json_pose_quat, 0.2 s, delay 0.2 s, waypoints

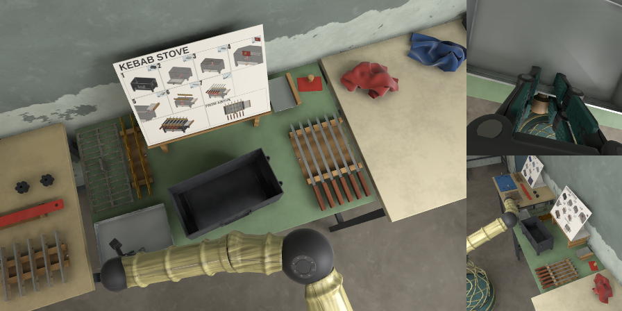R 673 304 45, 19 0 -98, 5 -100 1, 23. Base. Camera 590 13 1221, 28 -7 -96, -23 -97 0
{"arm": {"position": [0.673, 0.304, 0.045], "rotation": [0.002, 0.995, 0.026, 0.094], "gripper": 0.023}, "base": [0.000, 0.000, 0.000]}

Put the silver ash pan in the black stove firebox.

{"arm": {"position": [0.663, 0.300, 0.135], "rotation": [0.001, 0.994, 0.030, 0.107], "gripper": 0.000}}
